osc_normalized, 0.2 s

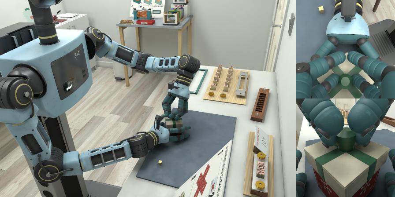R 460 135 837, 40 90 -18, 91 -41 0, 112, tips 19 -66 131, 19 65 131, -19 66 131, -19 -65 131. L 453 117 901, -22 -55 -81, -92 38 -1, 1, tips 19 10 129, 19 -8 128, -19 -16 131, -19 16 131. Base. Camera 655 -696 1489, -29 81 -51, 95 30 -6

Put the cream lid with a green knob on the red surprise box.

[-0.047, -0.109, 0.014, 0.000, 0.000, 0.000, -1.00, 0.000, 0.000, 0.000, 0.000, 0.000, 0.000, 0.000, 0.000, 0.000, 0.000, 0.000, 0.000, 0.003, -0.003, -0.022, 0.000, 0.000, 0.000, 0.98, 0.000, 0.000, 0.000, 0.000, 0.000, 0.000, 0.000, 0.000, 0.000, 0.000, 0.000, 0.000, 0.000, 0.000, 0.000]
